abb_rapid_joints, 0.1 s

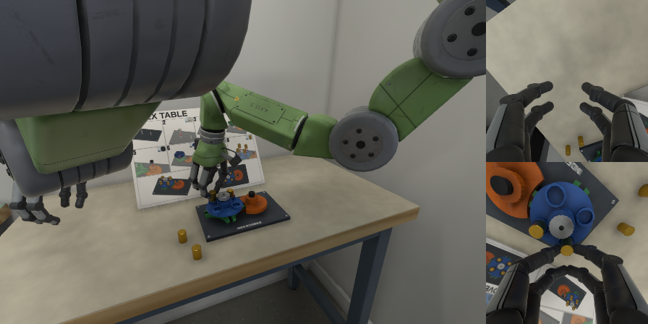R joints -26 0 21 86 140 117 55, 489 0 889, 20 8 -98, -37 93 1, 13, tips 18 -14 146, 18 15 146, -18 5 142, -18 -5 142. L joints 15 8 39 57 132 132 -105, 542 322 922, 0 0 -100, 74 -67 0, 43, tips 18 30 146, 18 -30 146, -18 -30 146, -18 30 146. Torso joints 801. Base. Camera -24 217 1183, 78 -51 -37, -56 -83 -3
T_ROB_R: MoveAbsJ [-26.1,0.5,21.0,86.3,139.9,117.4,55.0], vmax, fine, tool0;
T_ROB_R: g_MoveTo 13.5;
T_ROB_R: Set_thumb [18.2,-14.3,145.8];
T_ROB_R: Set_index [18.4,15.2,145.6];
T_ROB_R: Set_middle [-18.4,4.8,142.3];
T_ROB_R: Set_ring [-18.4,-5.4,142.1];
T_ROB_L: MoveAbsJ [15.1,8.0,39.5,57.1,132.0,131.7,-105.4], vmax, fine, tool0;
T_ROB_L: g_MoveTo 43.2;
T_ROB_L: Set_thumb [18.4,29.6,146.3];
T_ROB_L: Set_index [18.4,-29.5,146.4];
T_ROB_L: Set_middle [-18.4,-29.5,146.4];
T_ROB_L: Set_ring [-18.4,29.6,146.4];
Set_torso [801.1];
Set_base [0.0,0.0,0.0];

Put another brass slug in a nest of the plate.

T_ROB_R: MoveAbsJ [-26.1,0.6,20.3,86.0,140.7,116.0,55.8], vmax, fine, tool0;
T_ROB_R: g_MoveTo 0.0;
T_ROB_R: Set_thumb [18.1,5.8,135.8];
T_ROB_R: Set_index [18.4,-14.9,130.5];
T_ROB_R: Set_middle [-18.4,-13.8,131.7];
T_ROB_R: Set_ring [-18.4,13.2,131.5];
T_ROB_L: g_MoveTo 43.9;
T_ROB_L: Set_index [18.4,-29.8,147.0];
T_ROB_L: Set_middle [-18.4,-29.8,147.0];
T_ROB_L: Set_ring [-18.4,29.9,147.0];
Set_base [-0.1,0.1,0.0];
